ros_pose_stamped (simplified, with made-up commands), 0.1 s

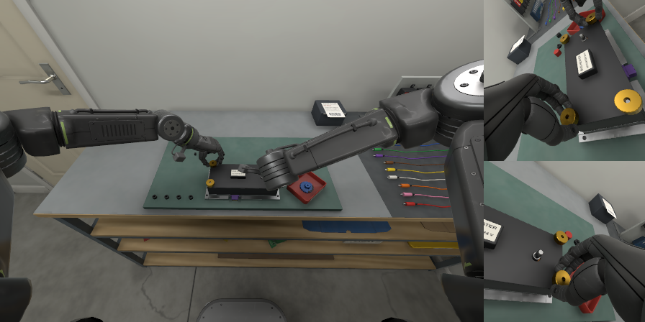R 456 -99 89, 0 2 -100, 90 -44 -1, 18, tips 12 24 104, 20 53 105, 5 56 107, -8 34 48, -18 34 44. L 533 97 90, 0 1 -100, -37 93 1, 19, tips 12 -23 104, 20 -55 105, 5 -55 105, -8 -35 48, -18 -34 43. Base. Head 0 49. Camera 134 0 558, 66 0 -75, 0 -100 0
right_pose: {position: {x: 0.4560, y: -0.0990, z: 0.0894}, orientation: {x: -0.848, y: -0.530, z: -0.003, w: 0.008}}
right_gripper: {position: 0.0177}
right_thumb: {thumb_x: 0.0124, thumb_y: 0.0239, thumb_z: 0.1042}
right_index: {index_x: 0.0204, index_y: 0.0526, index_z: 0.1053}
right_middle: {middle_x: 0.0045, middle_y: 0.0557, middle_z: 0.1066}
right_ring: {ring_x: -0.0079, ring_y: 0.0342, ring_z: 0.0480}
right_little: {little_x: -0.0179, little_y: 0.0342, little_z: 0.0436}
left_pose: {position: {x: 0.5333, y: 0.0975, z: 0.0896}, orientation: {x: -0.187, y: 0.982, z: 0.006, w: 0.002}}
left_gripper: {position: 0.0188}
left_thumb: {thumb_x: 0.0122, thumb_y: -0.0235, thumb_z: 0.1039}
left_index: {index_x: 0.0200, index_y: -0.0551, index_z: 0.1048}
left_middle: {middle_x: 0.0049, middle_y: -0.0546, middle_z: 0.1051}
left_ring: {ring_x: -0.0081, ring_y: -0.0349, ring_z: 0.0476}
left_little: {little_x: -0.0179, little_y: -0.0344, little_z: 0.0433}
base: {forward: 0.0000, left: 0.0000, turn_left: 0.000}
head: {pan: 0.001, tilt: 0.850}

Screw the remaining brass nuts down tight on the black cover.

right_pose: {position: {x: 0.4552, y: -0.0997, z: 0.0908}, orientation: {x: -0.958, y: -0.288, z: 0.001, w: 0.000}}
right_gripper: {position: 0.0032}
right_thumb: {thumb_x: 0.0143, thumb_y: 0.0358, thumb_z: 0.1002}
right_index: {index_x: 0.0190, index_y: 0.0460, index_z: 0.1032}
right_middle: {middle_x: 0.0045, middle_y: 0.0417, middle_z: 0.1006}
right_ring: {ring_x: -0.0089, ring_y: 0.0352, ring_z: 0.0470}
right_little: {little_x: -0.0179, little_y: 0.0352, little_z: 0.0426}
left_pose: {position: {x: 0.5326, y: 0.0979, z: 0.0898}, orientation: {x: 0.065, y: 0.998, z: 0.001, w: 0.002}}
left_gripper: {position: 0.0041}
left_thumb: {thumb_x: 0.0135, thumb_y: -0.0371, thumb_z: 0.0998}
left_index: {index_x: 0.0187, index_y: -0.0486, index_z: 0.1031}
left_middle: {middle_x: 0.0054, middle_y: -0.0473, middle_z: 0.1023}
left_ring: {ring_x: -0.0089, ring_y: -0.0357, ring_z: 0.0468}
left_little: {little_x: -0.0178, little_y: -0.0351, little_z: 0.0425}
head: {pan: 0.000, tilt: 0.850}
